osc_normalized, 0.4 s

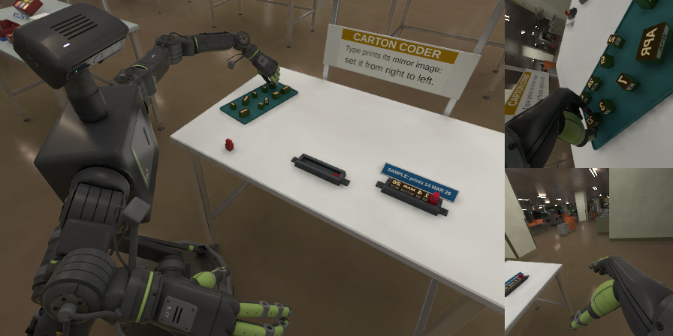R 319 -424 265, 63 37 -68, 65 -73 20, 96, tips 15 -12 123, 21 106 124, 4 106 125, -13 107 122, -28 104 102. L 535 585 30, 37 28 -88, -59 80 1, 14, tips 15 -27 124, 16 -68 125, 6 -43 74, -10 -40 66, -21 -39 60. Base. Camera 309 -611 705, 7 71 -70, 99 -13 -3

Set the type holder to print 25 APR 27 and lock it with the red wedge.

[0.000, 0.000, 0.000, 0.000, 0.000, 0.000, -1.00, 0.000, 0.000, 0.000, 0.000, 0.000, 0.000, 0.000, 0.000, 0.000, 0.000, 0.000, 0.000, 0.000, 0.000, 0.000, 0.000, 0.000, 0.000, 0.000, 0.000, 0.000, 0.85, 0.004, -0.047, -0.015, 0.004, 0.040, -0.014, 0.000, 0.000, -0.007, 0.000, 0.000, -0.007, -0.001, 0.000, -0.008, 0.000, 0.000, 0.000]
